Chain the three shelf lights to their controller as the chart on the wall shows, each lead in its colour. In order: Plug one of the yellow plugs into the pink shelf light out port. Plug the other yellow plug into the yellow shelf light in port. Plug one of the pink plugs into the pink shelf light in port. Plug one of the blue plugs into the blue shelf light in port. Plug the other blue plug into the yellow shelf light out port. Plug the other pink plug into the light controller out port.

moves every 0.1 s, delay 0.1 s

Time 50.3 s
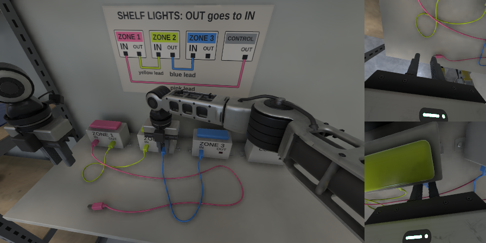C536 R482606343499600499599501486015e542545303 L421581311500600500599500486028e376523255 E497536

hold
R502501509503501500500
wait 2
R501501505501500500500
R501501501500500500500e501496501
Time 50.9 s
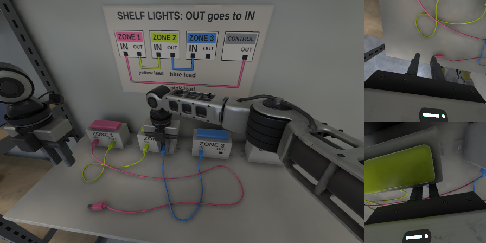C536 R482606344499600499599501486015e542545303 L421581311500600500599500486028e376523255 E497536

R500501499
R500501498
hold
hold
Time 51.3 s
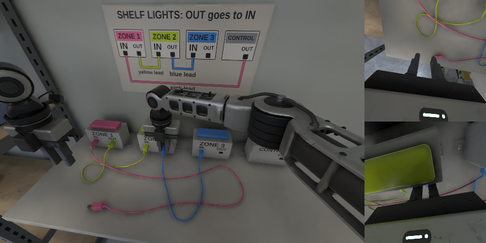C536 R482606343499600500599501486015e542543303 L421581310500600500599500486028e376523254 E497536

R500501498499500500513
hold
hold
hold
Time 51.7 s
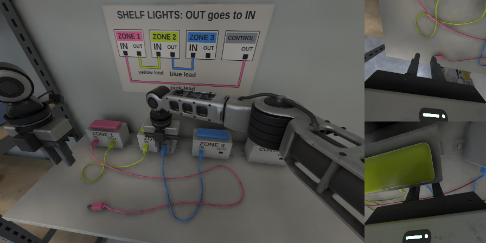C536 R482606343499600499599501486028e542544303 L421581310500600500599500486028e376523254 E497536

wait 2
R501490496 L502503499500494502500
R506481491 L505506498500487503500
R523477485 L508510496500477506500e506496511
R540479479 L511514494499468508500e509494516
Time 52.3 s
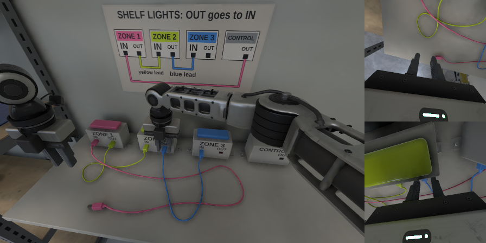C536 R483602341499600499599501486028e545542304 L423583310498600500600502495028e377523256 E497536

R552482476 L513516493498464509500e513493521
R556486475 L513518493497462509500
R558488475 L513517493496461508500
R558489475 L513517493495461507500
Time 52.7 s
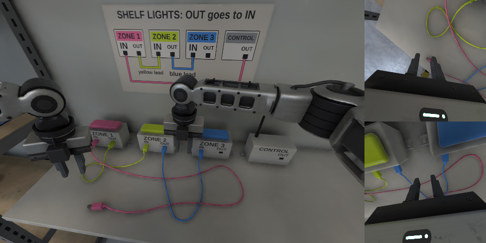C536 R503594331498600500599502486028e570537303 L427589307487599493589515544028e382520264 E497536

R558489475e556493477 L513517493493461507500
R558488475e553492471 L513518493492462506500
R558488475e552492465 L514518493492462505500
R558489475500500499500 L513517493492462503500
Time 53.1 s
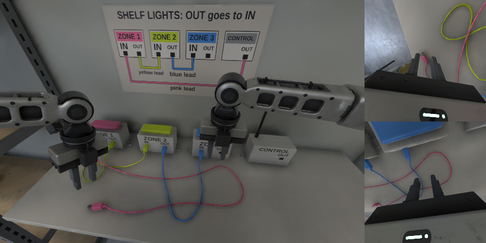C536 R527590320498600500599502486028e595535292 L433597304486596475549529582028e388523274 E497536

R558489475 L512515494492466502500
R557489475499500499500 L510512495494472501500
R553489477 L507508497496480500500e500505501
R546491480 L504505498497488500500e500500500
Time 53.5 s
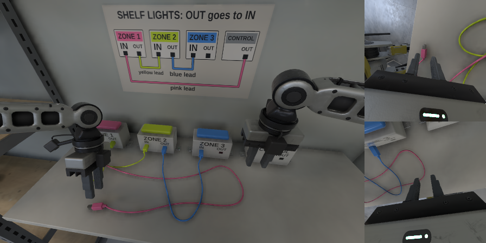C536 R552585310499600500599501486028e615534273 L438604302498592460503540592028e391527277 E497536

R533493486 L502503499499494500500
R521496492
R510498496
hold
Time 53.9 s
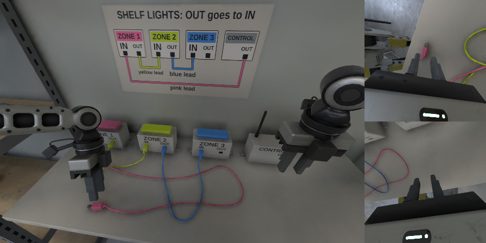C536 R567581303499600500599501486028e623534258 L439605301503591458492542590028e390527277 E497536

hold
hold
L500508497500500500491
L499515495
